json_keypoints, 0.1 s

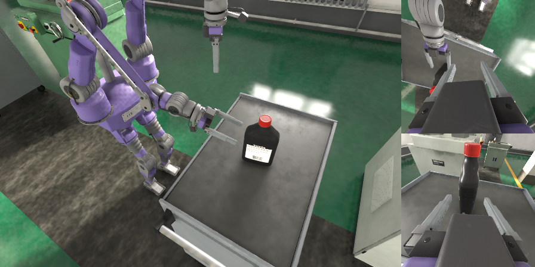R 639 -48 955, 92 18 -34, 19 -98 0, 80. L 501 60 1141, 0 0 -100, -44 90 0, 63. Camera 835 -537 1542, -39 54 -75, 85 52 -7
{"right": {"points": [528.6, -69.9, 996.2, 629.9, 0.8, 955.5, 648.8, -97.4, 955.1]}, "left": {"points": [501.9, 60.6, 1260.7, 483.3, 97.4, 1140.7, 519.4, 23.3, 1140.7]}}

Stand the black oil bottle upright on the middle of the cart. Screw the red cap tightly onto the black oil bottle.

{"right": {"points": [497.2, -76.0, 1004.6, 598.3, -5.2, 963.6, 617.3, -103.4, 963.0]}, "left": {"points": [501.7, 60.6, 1260.9, 483.1, 97.5, 1140.9, 519.3, 23.3, 1140.9]}}
